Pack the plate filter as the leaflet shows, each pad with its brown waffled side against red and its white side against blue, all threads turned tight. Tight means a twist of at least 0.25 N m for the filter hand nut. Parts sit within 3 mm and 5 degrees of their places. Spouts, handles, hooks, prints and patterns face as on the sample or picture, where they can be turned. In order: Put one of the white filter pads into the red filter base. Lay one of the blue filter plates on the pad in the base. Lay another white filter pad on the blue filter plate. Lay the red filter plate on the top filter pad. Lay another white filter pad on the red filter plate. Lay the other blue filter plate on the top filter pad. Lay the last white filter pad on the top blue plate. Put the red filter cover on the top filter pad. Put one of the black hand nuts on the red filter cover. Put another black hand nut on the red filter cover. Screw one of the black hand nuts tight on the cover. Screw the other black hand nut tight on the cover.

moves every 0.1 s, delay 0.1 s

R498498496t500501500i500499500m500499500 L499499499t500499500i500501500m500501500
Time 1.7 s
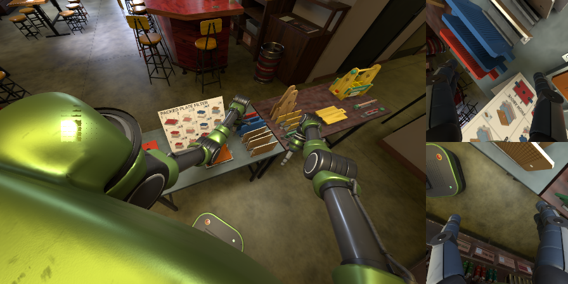C557 R613687354500600500551500586126t500425646i512574647m488574647e591601294 L546687410524588541456548424126t500575645i512426647m488426647e496631325

R502499495500502499500t500509500i500491500m500491500 L499499499501502500500t500491500i500509500m500509500
R507502492500505497500t500512500i500488500m500488500e502507495 L499499498501505499500t500488500i500512500m500512500
R519507487500513492500t500511499i500489499m500489499e504521489 L498500498503512498500t500489500i500511500m500511500
R531512481499521487500t500510499i500490499m500490499e506528482 L497500498504520497500t500489500i500511500m500511500
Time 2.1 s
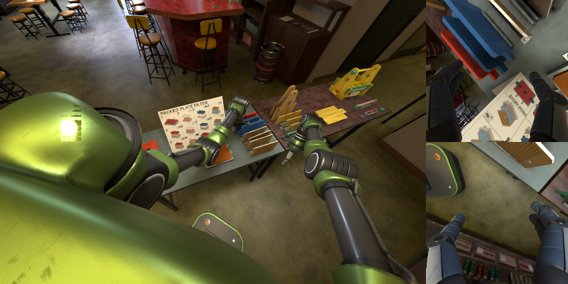C557 R615688354502600500554499584111t500435646i512563647m488563647e592601293 L546687409526587541453549426112t500565646i512436647m488436647e496632324

R544516474499531483500t500511500i500489500m500489500 L494499497506529497500t500489500i500511500m500511500
R553517468500538480500t500512500i500488500m500488500 L493496496508535497500t500489500i500511500m500511500
R556515461501544478500t500512500i500488500m500488500 L489494494509538498500t500489500i500511500m500511500
R554512457501546478500t500512500i500488500m500488500 L487492493510539499500t500489500i500511500m500511500
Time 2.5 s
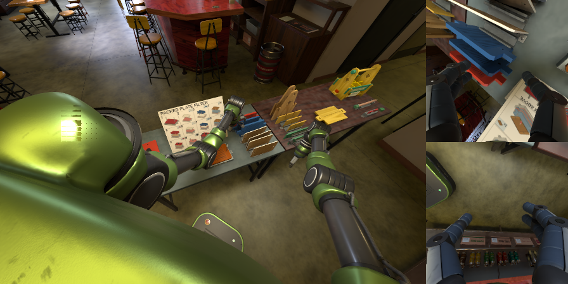C557 R631694346521598494580486559084t500449645i512550647m488550647e594612286 L544687409543583535433555450086t500552646i512449647m488449647e492635322

R548507453502548479500t500512500i500488500m500488500 L483491491511540501500t500489500i500511500m500511500
R543503451503549480500t500512500i500488500m500488500 L480490490511540503500t500489500i500511500m500511500
R536499448505550482500t500512500i500488500m500488500 L477489490511540506500t500489500i500512500m500512500
R529496446506550483500t500512500i500488500m500488500 L473489490511539508500t500495499i500504499m500504499
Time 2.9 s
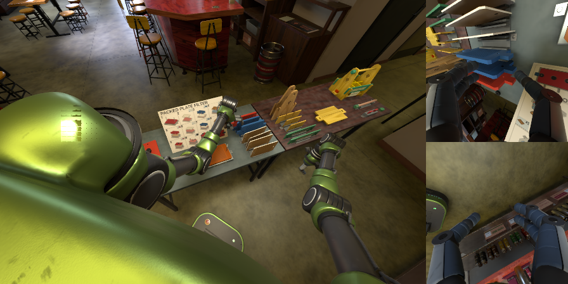C557 R649696330538590480593463506055t500463646i512536647m488536647e596626272 L539684406555580522419558494059t500539646i512462647m488462647e486640317

R521493445507551485500t500512500i500488500m500488500 L469489490511539510500t500483496i500513498m500513498
R514490444508551487500t500512500i500488500m500488500 L465489490511538512500t500495499i500504499m500504499
R507487445510551489500t500512500i500488500m500488500 L460489491511538515500t500487497i500511498m500511498
R500486446512551491500t500505499i500496499m500496499 L457489491510537517500t500506502i500497501m500497501
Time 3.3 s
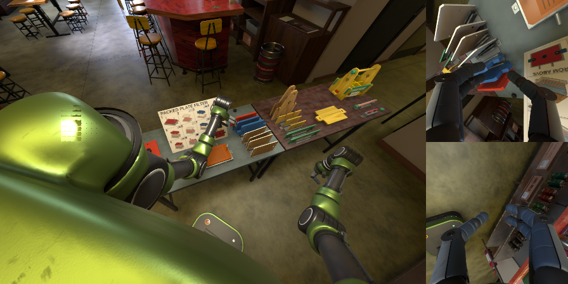C557 R657694311535587465571451450027t500478646i512521647m488521647e594638257 L528680402552585507420545539038t500527644i512472646m488472646e482643314

R493484448513551493500t500515494i500488496m500488496 L453488492510536519500
R487482450515551495500t500503499i500497499m500497499 L450488493509535521500
R482479454516550496500t500511497i500491498m500491498 L448488494508533522500
R477477457518550498500t500496503i500502502m500502502 L448487495507531523500t500501500
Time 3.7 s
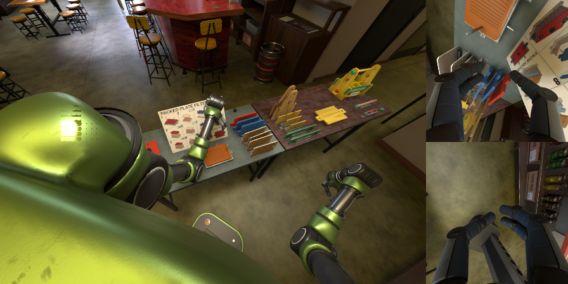C557 R655689294519591463524459412008t500488643i512513645m488513645e588647242 L512676400532595499437522575045t500532646i512470647m488470647e478646310

R475475462518547500500t500503500i500497500m500497500 L453488496506526521500
R474475467518543501500t500494503i500504502m500504502 L460489497505521518500
R476477474517536502500 L469491497504515514500
R478480480515529502500i500503501m500503501 L479494498502511510500
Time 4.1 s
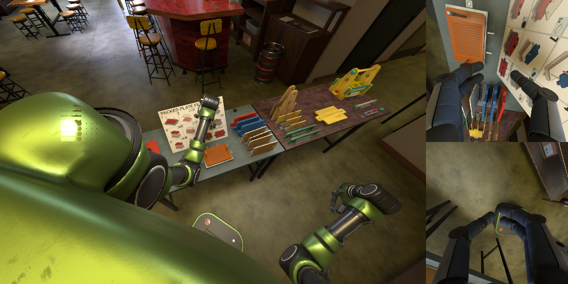C557 R647680281502598478472480406008t500488645i512512646m488512646e578653229 L496673398508600499460504591046t500532646i512469647m488469647e475648307

R483484486511522502500 L488496499501506506500
R488489491507515501500t500499500 L494498499
R493493495504508501500
hold
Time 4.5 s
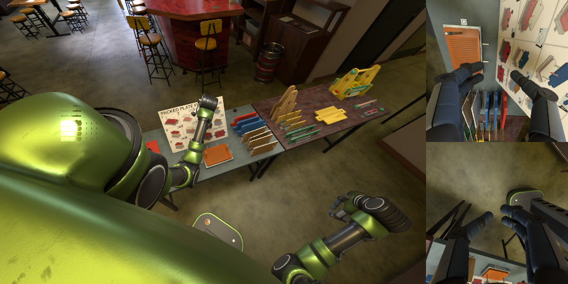C557 R641675277496600492449491415013t500485646i512514646m488514646e570655222 L491671398500600500466500594046t500532646i512469647m488469647e474649305

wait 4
L499499498
R499499498
hold
hold
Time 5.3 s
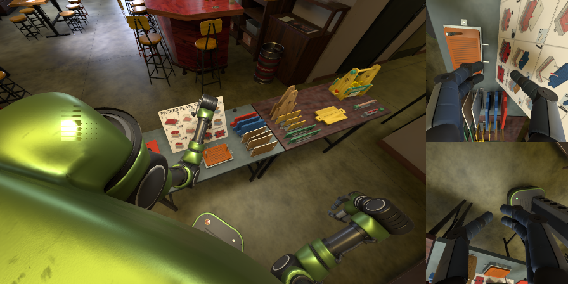C557 R640675276495600493448491415013t500485646i512514646m488514646e570655222 L491671398500600500466500594046t500532646i512469647m488469647e474649305

hold
B500500501
B501498506
B502495515
B503491526
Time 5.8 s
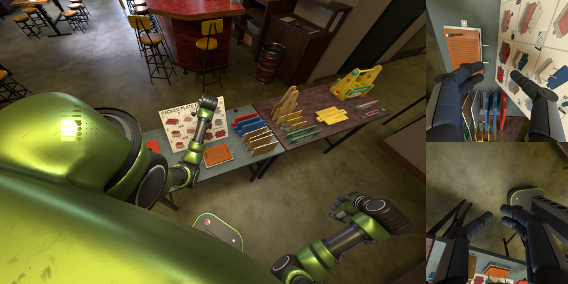C557 R641674276495600493448491415013t500485646i512514646m488514646e570655222 L491671398500600500466500594046t500532646i512469647m488469647e475649305

B503488536
B505486545
B506483553
B507481561
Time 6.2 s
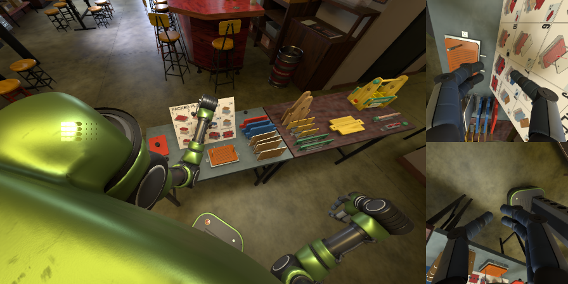C557 R641675276495600493448491415013t500485646i512514646m488514646e568655221 L491671398500600500466500594046t500532646i512469647m488469647e475649306

B508479567
B509477572
B509476576
B509475579
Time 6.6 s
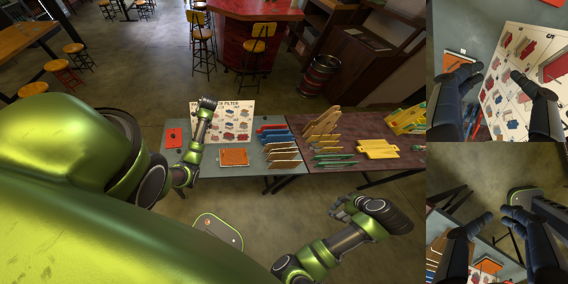C557 R641675276495600493448491415013t500485646i512514646m488514646e568655220 L491671398500600500466500594046t500532646i512469647m488469647e475649306

B509475579
B509475579
B510476577
B509477574
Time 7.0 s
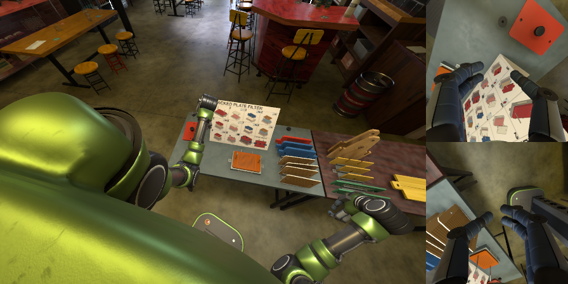C557 R640675276495600493448491415013t500485646i512514646m488514646e568655220 L491671398500600500466500594046t500532646i512469647m488469647e475649306

B508478570
B507480564
B507482557
B506484549
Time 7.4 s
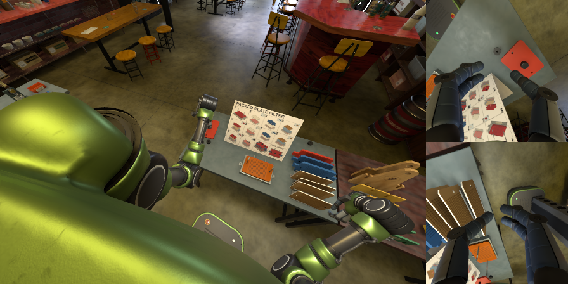C557 R640675276495600493448491415013t500485646i512514646m488514646e568655221 L491671398500600500466500594046t500532646i512469647m488469647e475649306

B504487541
B503490531
B502494521
B501497511
